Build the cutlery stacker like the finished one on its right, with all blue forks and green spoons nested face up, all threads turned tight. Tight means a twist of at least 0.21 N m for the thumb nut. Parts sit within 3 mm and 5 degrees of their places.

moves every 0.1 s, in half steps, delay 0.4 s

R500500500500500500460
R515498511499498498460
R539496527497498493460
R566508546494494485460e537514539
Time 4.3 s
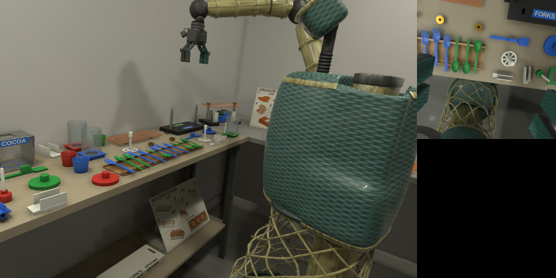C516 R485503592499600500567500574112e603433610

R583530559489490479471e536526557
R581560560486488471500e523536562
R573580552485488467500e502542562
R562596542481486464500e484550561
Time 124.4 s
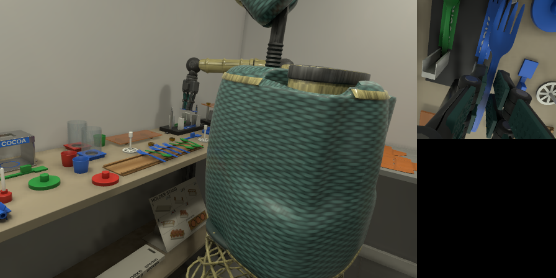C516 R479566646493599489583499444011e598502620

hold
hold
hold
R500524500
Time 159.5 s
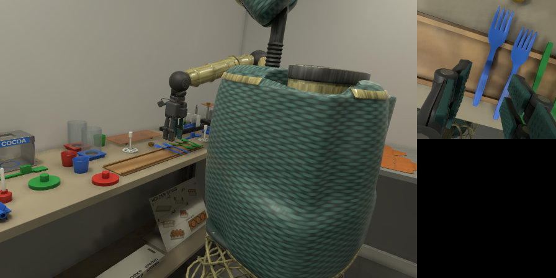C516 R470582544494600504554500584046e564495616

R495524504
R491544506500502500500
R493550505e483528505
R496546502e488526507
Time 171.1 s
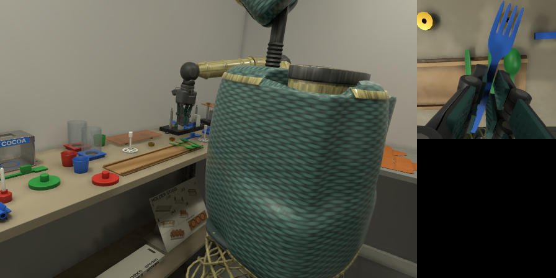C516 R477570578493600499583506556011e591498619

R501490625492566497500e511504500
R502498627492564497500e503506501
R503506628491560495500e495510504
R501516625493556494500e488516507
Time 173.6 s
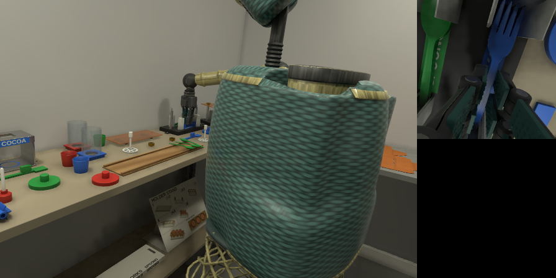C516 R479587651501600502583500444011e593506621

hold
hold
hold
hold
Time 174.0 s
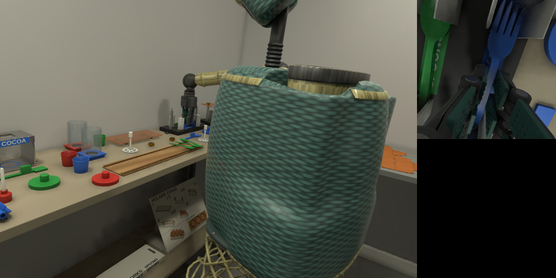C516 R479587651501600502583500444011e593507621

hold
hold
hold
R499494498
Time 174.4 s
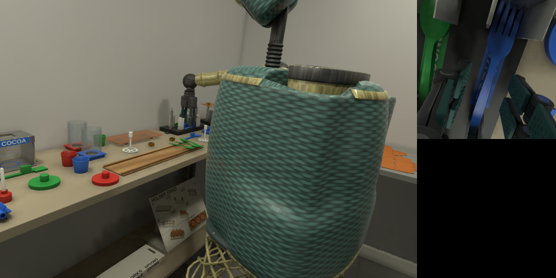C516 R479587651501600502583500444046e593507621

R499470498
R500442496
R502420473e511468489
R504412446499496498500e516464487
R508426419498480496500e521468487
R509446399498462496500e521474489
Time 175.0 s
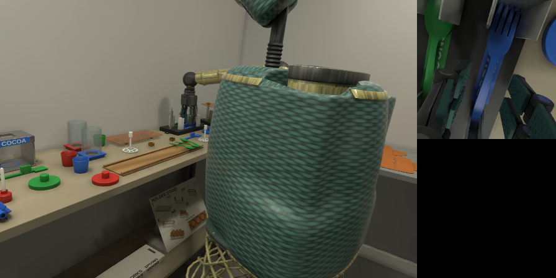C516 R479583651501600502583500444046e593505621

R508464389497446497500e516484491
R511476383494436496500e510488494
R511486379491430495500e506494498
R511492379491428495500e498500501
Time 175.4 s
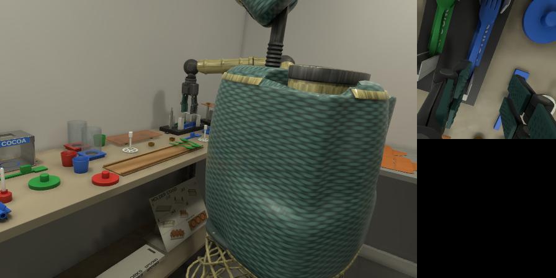C516 R481567638502600502588499453046e597498618

R511502379490426496500e492502501
R511508379490424496500e486504503
R509514380488424498500e480506504
R509520380488426498500e474510506
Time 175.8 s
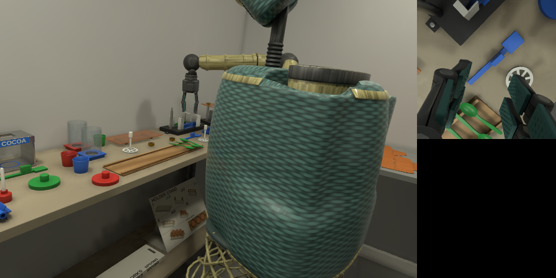C516 R483562612504600500600496499046e600495617

R510532381488432498500e466514507
R509542384488436498500e458514508
R508554397491452499500e456518509
R507564411494470500500e454522510
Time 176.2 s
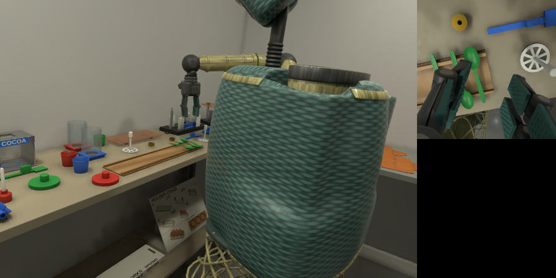C516 R485564587507600497585496553046e598495617

R507562437496484500500e463524509
R504552462e475520508
R501532482498500501500
hold
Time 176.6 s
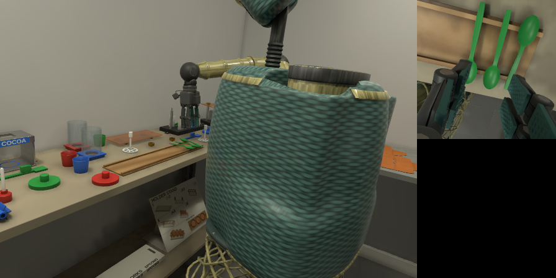C516 R487573563509599495557499582046e589498619

hold
hold
R479510513500500500474
R459520527500502500500
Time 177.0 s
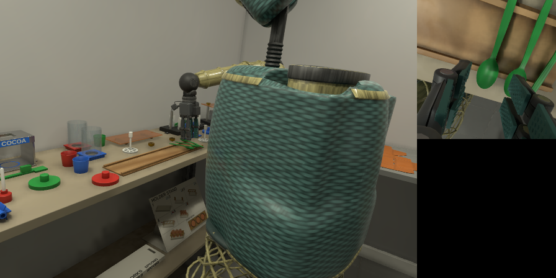C516 R488582556510599494553500585046e583502620

R448528532e465522505
R450534531
R468542522
R485540511
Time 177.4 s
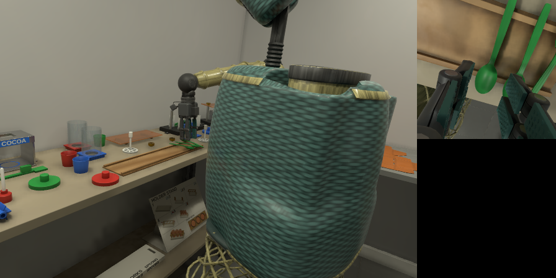C516 R485584558510599494554500584030e582502620

R496526502
hold
hold
hold
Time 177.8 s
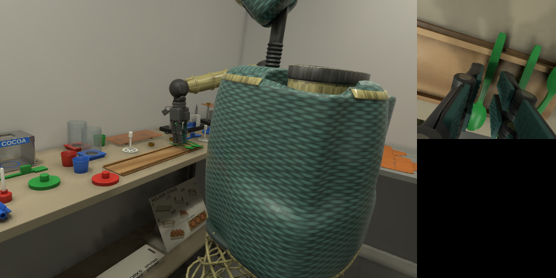C516 R476592564510599493554500584020e575506621

R500500500500502500486
hold
R499500498500500500500
hold
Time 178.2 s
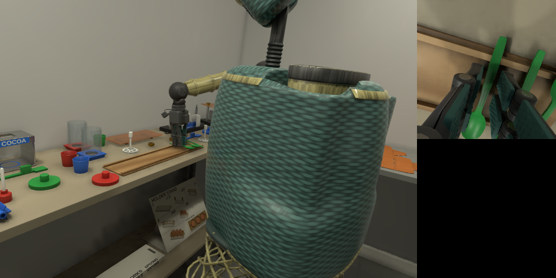C516 R476594564510599494554500584020e574507621

hold
hold
R500498500500500500504
Re501506502
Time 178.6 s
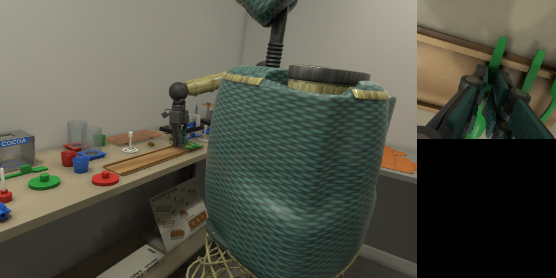C516 R476594564509599494555500584010e574507621

R500496500
R500474504
R499444513500498500500e515480494
R495420535499486503500e530476494
R492412559497474503500e537480496
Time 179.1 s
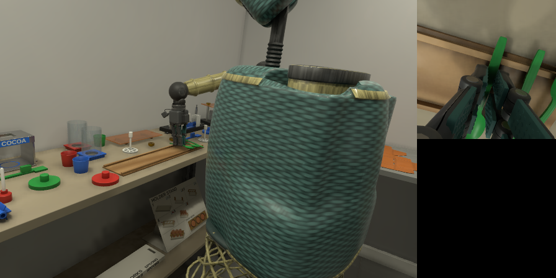C516 R476594564509599494555500584010e574508621

R489412578496462506500e540488499
R489420589497452508500e537498500
R487428596497448508500e531506502
R486440603497446508500e525510503
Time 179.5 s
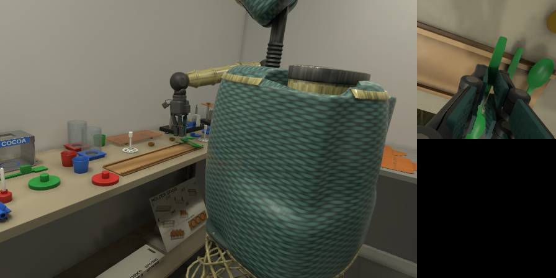C516 R475581570508599494549501587010e578504621

R486452609499442509500e517514504
R485462612499442509500e513518505
R485472616500442511500e507520506
R484482619500440511500e500522506
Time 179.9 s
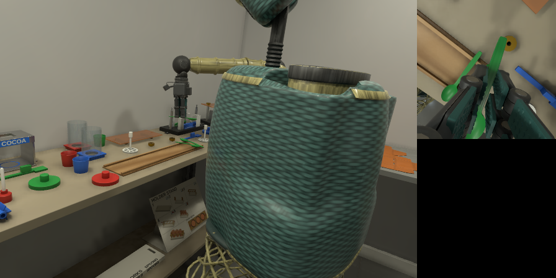C516 R473564589505600492515507599010e586503621

R485494621500440511500e494524507
R485504621502442510500e488526507
R484514619504446509500e481528508
R483528617504448509500e481532508
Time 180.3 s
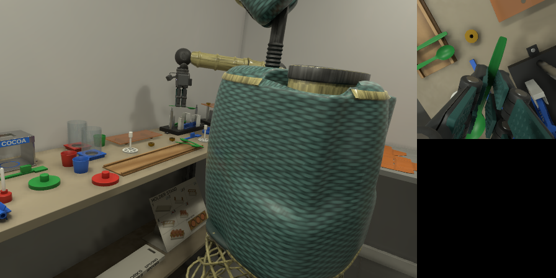C516 R470556614501600492471508595010e589507622

R484542610504454509500e477532507
R487552600503460507500e479536506
R490550575502474506500
R490542549503488503500
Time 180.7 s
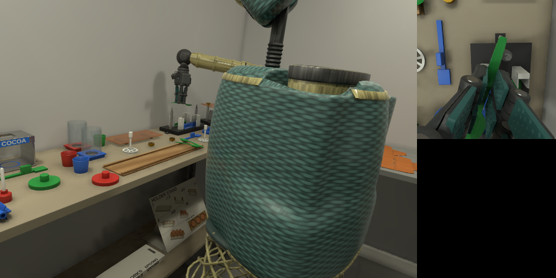C516 R467557640498600491434505575010e587513623

R495524524
R498508505
hold
hold
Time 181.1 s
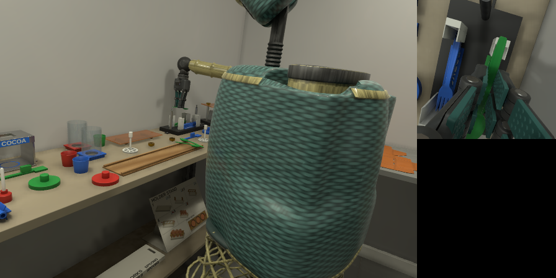C516 R465567660495599491417501556010e581520625

hold
hold
R499522498
R499544498e502522504
R500556500e506530504
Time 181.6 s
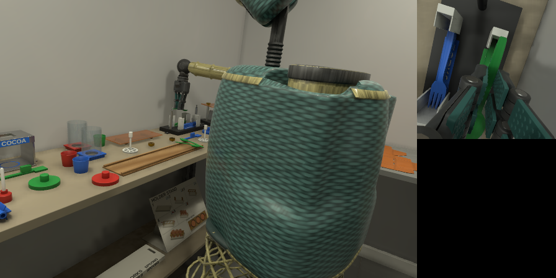C516 R465569661495600492417500556010e580521625

R502554499504500498500
R501546497510500494500
R498540494517500489500
R495538493521500487500
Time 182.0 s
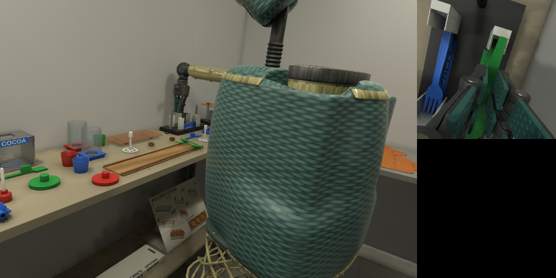C516 R465575661495600492417500556010e580523625

R496536495519500488500e487504499
R499522498e487506501
R499506498503500497500e497500499
hold
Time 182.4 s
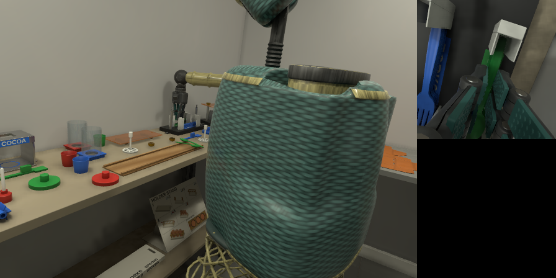C516 R465585661501600501417500556010e580525626

hold
R498498501500500500536
hold
R500500500
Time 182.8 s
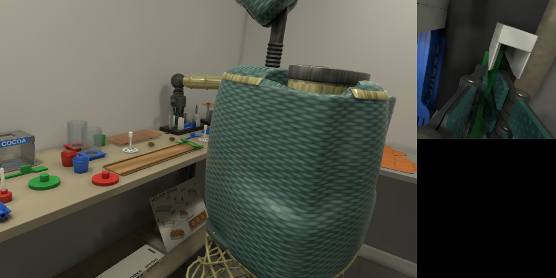C516 R465589661505600507417500556010e577525625

hold
hold
hold
hold
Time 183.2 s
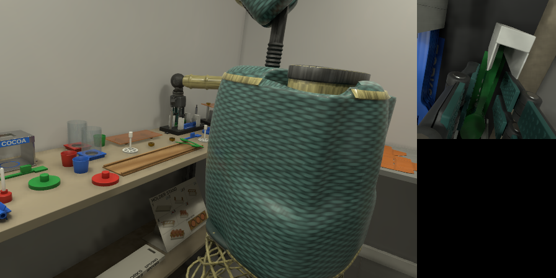C516 R464589661505600508417500556040e577525625

hold
R499494498
R499468498
R500436496e505476496
R506408483500510500500e510462494
R511398463500524500500e514454492
R517410437498550501500e525458492
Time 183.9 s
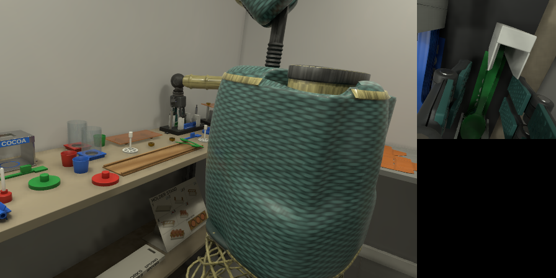C516 R464589661505600507417500556046e577525625

R525432414498572501500e534464493
R529454406498582501500e532468493
R529468406497584499500e532474493
R530480404497584497500e530478494
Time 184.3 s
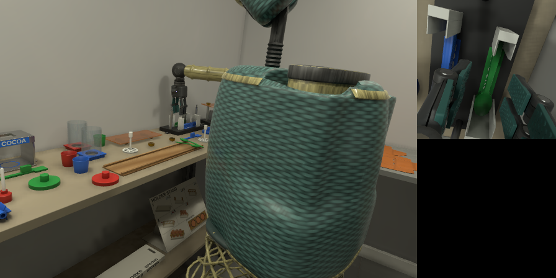C516 R466571657505600507422500562046e579517624

R529486402497584497500e530480494
R532492398497584497500e527480493
R532496394498582494500e527480493
R534502387498570494500e526482494
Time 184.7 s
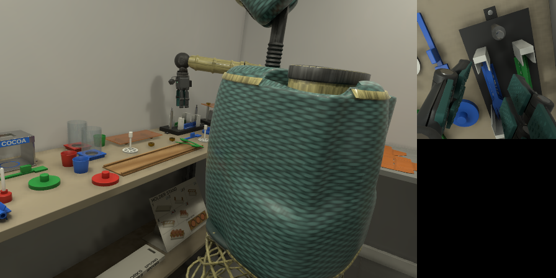C516 R471560638507600503468499595046e586510623

R536508382498554494500e526484494
R537518379498530496500e522490495
R537524379497510499500e514496497
R536536382e508500499
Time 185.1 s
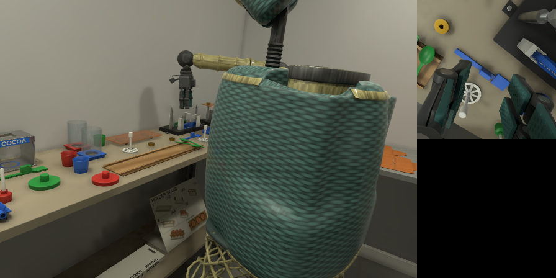C516 R478558616509600497529500596046e593506621

R536546388e501506502
R532564398e491514506
R525576414e483520507
R516576444e484526509
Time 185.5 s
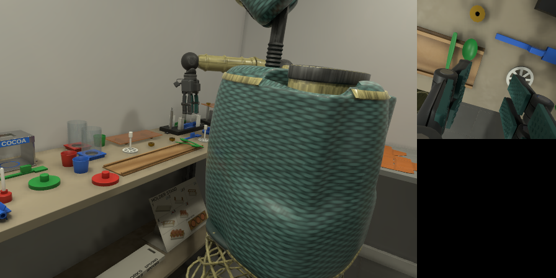C516 R486561591509599495552499585046e597503620

R509562470e488524507
R504536488e493518505
hold
hold
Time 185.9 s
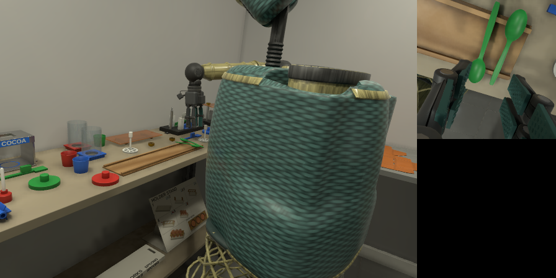C516 R492574569509599495552499585046e596505621

hold
R481508512500502500474
R462518524
R450530531e464514506
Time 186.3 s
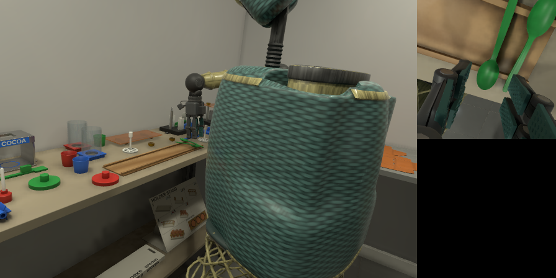C516 R493583565510599494552500585046e594508622

R454538530500502500500e462522507
R469542519e473524507
R486540508e487520505
R496524502
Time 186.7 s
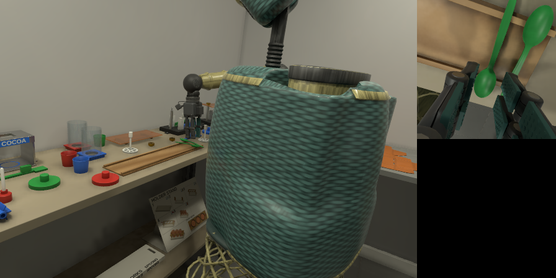C516 R489584568510599494553500585022e591509622

hold
hold
R499500498500500500486
hold
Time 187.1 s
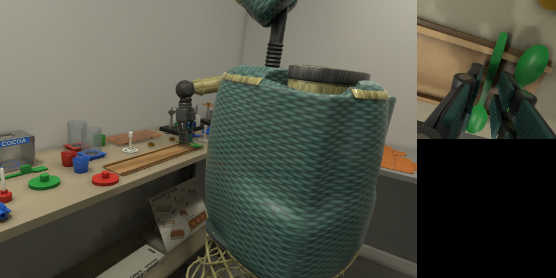C516 R483593572510599493554500584020e585513623

hold
hold
hold
hold
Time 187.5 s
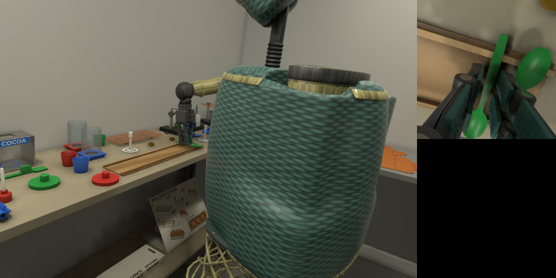C516 R482594573510599494554500584012e585514624

R500498500500500500504
hold
R500494500
R500470504
R497440514500498500500e513478495
R492414538499482503500e521478494
R486406562498466505500e530478494
R484408582496454506500e528484495
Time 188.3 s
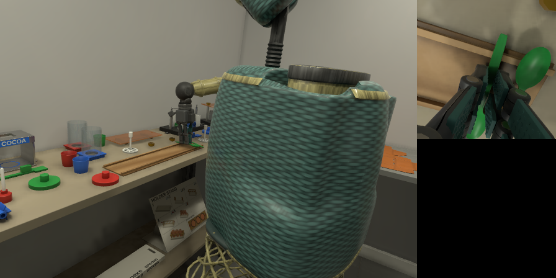C516 R483593573510599494554500584010e585513623

R481416592495446509500e523494497
R477428602496440510500e517502500
R476440611497436510500e507506501
R477454618498436512500e499510503
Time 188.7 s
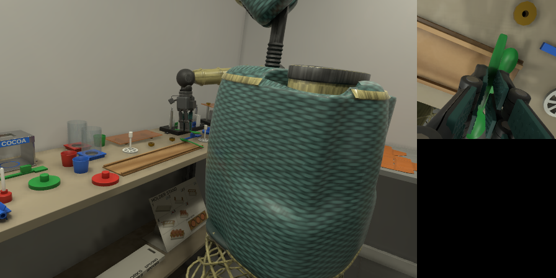C516 R481577581508599494542502591010e590509622

R474466621500434511500e493516505
R475480623500434511500e485520506
R473494625501434513500e479520506
R473510624503438512500e477526507
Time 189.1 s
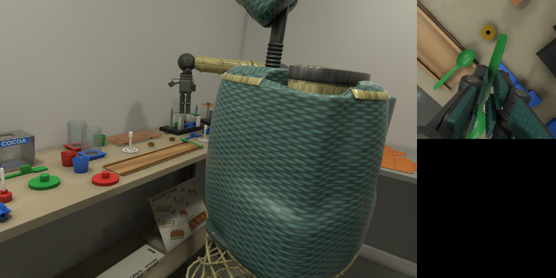C516 R477560602504600492500508600010e593509622

R475522623505440511500e471530508
R476540616504446509500e466534507
R477552607504452509500e466538507
R482554583503470507500
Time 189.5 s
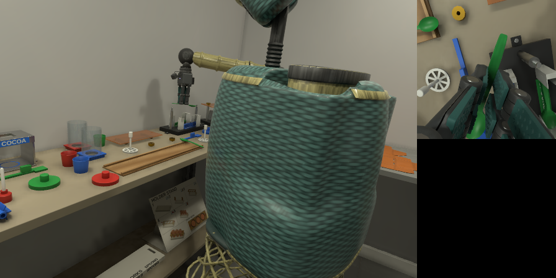C516 R472555629500600491452508587010e591512623

R488548555503486503500
R493528525
R496510506
hold
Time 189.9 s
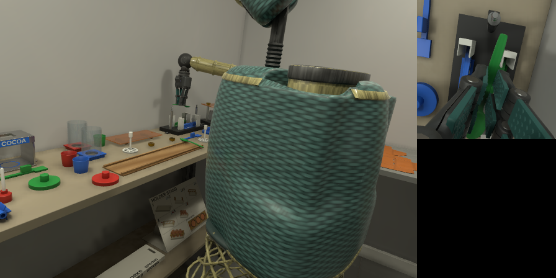C516 R467562654496600491421502561010e583520625

hold
R499522498
R499544498
R500552500e508528503
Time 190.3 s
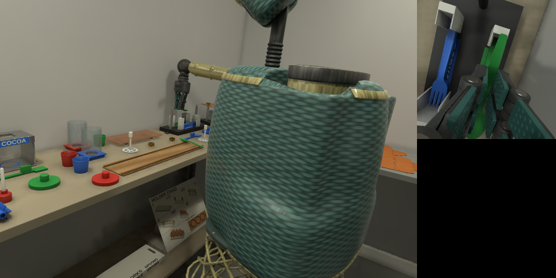C516 R465569662495600492417500556010e580522625

R500550500502500499500
R498546496509500494500
R496540495518500491500
R495536493521500487500
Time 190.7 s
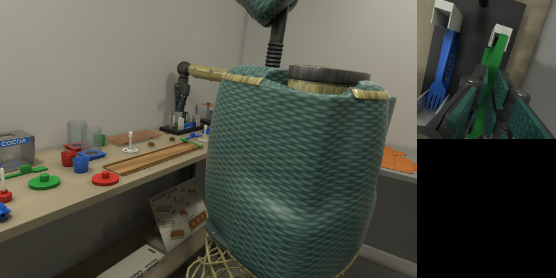C516 R465573662495600492417500556010e581524625

R498532494519500488500e487502499
R498518496512500493500
R499506498
hold
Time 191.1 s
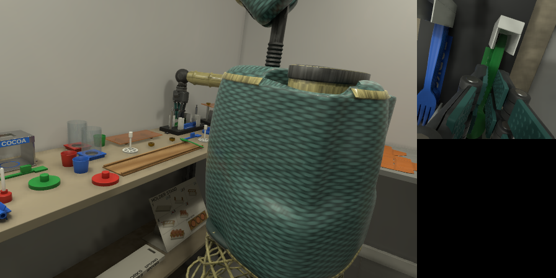C516 R465584662499600499417500556010e580527626

hold
hold
R499498498500500500536
hold
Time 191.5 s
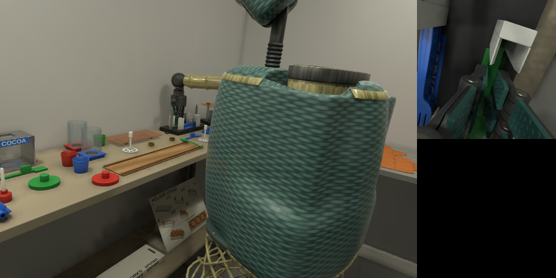C516 R465588661505600508417500556010e578527626

hold
hold
hold
hold
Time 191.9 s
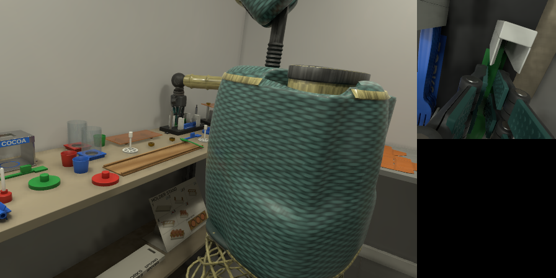C516 R465588661505600508417500556010e578527626

hold
hold
R500496500
R500472500
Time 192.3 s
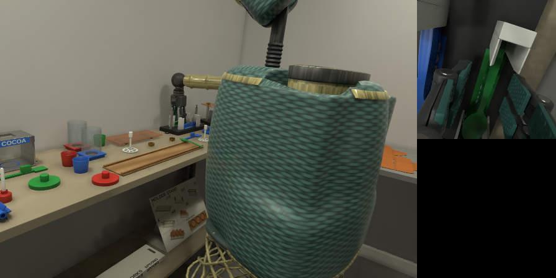C516 R465588661505600508417500556046e578527626

R500442496
R505414481e507464495
R511402463500504500500e515460494
R522412437501518502500e530460494
R530430414502536504500e545468494
R535450399501550508500e554476495
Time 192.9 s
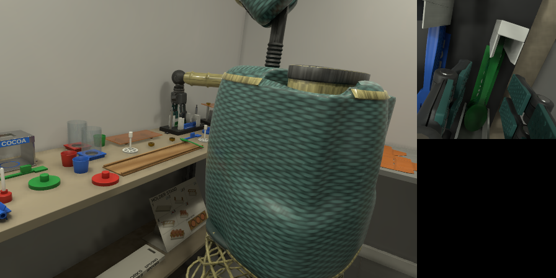C516 R465582661505600508417500556046e578523625

R536464392500560511500e556480494
R537478390498568512500e553484493
R538490387496572510500e552490494
R537500385496572510500e545492494
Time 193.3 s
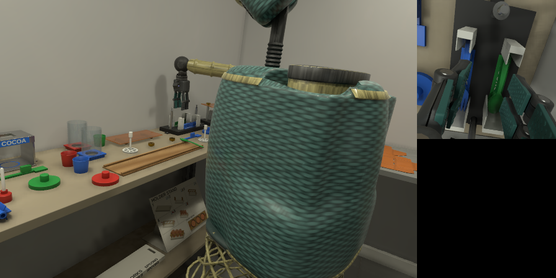C516 R469564648504600508425497567046e585515624

R537508383494574511500e541494494
R537518385494574511500e539498495
R537526390494570511500e535498495
R536540392491568510500e529504497
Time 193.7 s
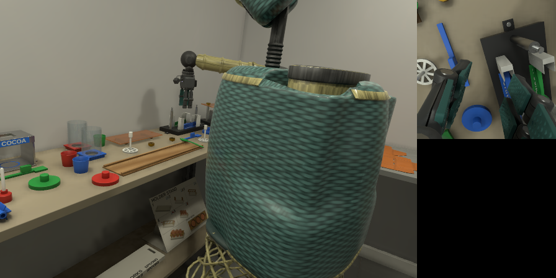C516 R477558625499600508465492593046e597512623

R534552398491562510500e521508498
R529566408494546507500e510516503
R524574426495530504500e500522506
R516572450e497526508
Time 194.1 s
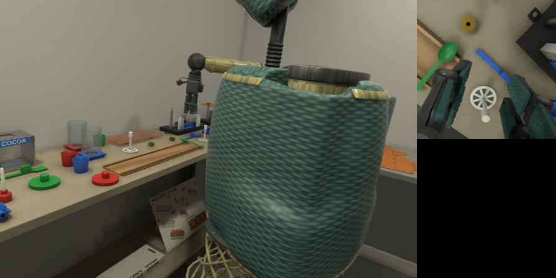C516 R485561600494599508519493598046e606510621

R510558472
R504532488
R500510496
hold
